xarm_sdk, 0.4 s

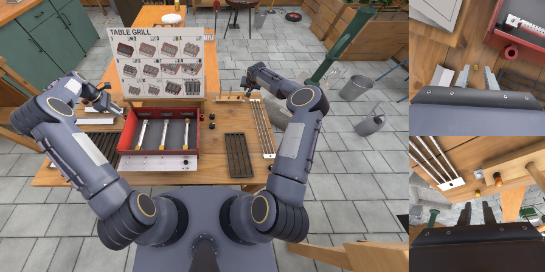R 754 -284 900, 48 -13 -87, 27 96 0, 24. L 574 454 907, 9 -33 -94, -97 -25 0, 31. Base. Camera 43 0 1504, 53 -1 -85, -2 -100 0
right.set_servo_cartesian([753.6, -284.2, 899.9, -179.9, 30.0, 164.6])
right.set_gripper_position(184)
left.set_servo_cartesian([573.8, 454.5, 906.8, -179.9, -20.0, -75.3])
left.set_gripper_position(239)
base.move(0.0, 0.0, 0.0)

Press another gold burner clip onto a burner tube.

right.set_servo_cartesian([772.0, -287.2, 881.7, -179.9, 30.0, 164.6])
left.set_servo_cartesian([574.1, 454.5, 906.5, -180.0, -20.0, -75.2])
